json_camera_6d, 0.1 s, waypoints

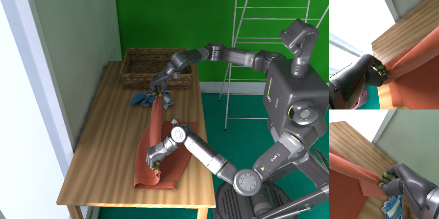R -29 -78 1474, 0 79 62, -100 1 -1, 2, tips 18 43 122, 23 61 125, 3 59 125, -12 54 122, -28 56 109. L -34 241 1248, 0 78 62, 100 -4 4, 0, tips 16 -44 122, 20 -59 126, 4 -58 125, -12 -53 122, -28 -55 109. Base. Camera 1080, 0 -78 -62
{"right": {"position": [-0.029, -0.078, 1.474], "rotation": [0.010, 0.618, -0.786, -1.000, 0.008, -0.007], "gripper": 0.002, "thumb": [0.018, 0.043, 0.122], "index": [0.023, 0.061, 0.125], "middle": [0.003, 0.059, 0.125], "ring": [-0.012, 0.054, 0.122], "little": [-0.028, 0.056, 0.109]}, "left": {"position": [-0.034, 0.241, 1.248], "rotation": [-0.059, -0.619, 0.783, 0.998, -0.040, 0.044], "gripper": 0.000, "thumb": [0.016, -0.044, 0.122], "index": [0.020, -0.059, 0.126], "middle": [0.004, -0.058, 0.125], "ring": [-0.012, -0.053, 0.122], "little": [-0.028, -0.055, 0.109]}, "base": [0.000, 0.000, 0.000]}

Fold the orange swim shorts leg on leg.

{"right": {"position": [-0.069, -0.085, 1.468], "rotation": [0.011, 0.619, -0.786, -1.000, 0.007, -0.008], "gripper": 0.000, "thumb": [0.019, 0.067, 0.110], "index": [0.020, 0.044, 0.119], "middle": [0.004, 0.052, 0.122], "ring": [-0.012, 0.055, 0.122], "little": [-0.028, 0.057, 0.109]}, "left": {"position": [-0.064, 0.233, 1.241], "rotation": [-0.072, -0.619, 0.782, 0.997, -0.047, 0.055], "gripper": 0.000, "thumb": [0.019, -0.069, 0.109], "index": [0.020, -0.041, 0.119], "middle": [0.005, -0.050, 0.122], "ring": [-0.012, -0.053, 0.122], "little": [-0.028, -0.055, 0.109]}, "base": [0.000, 0.000, 0.000]}
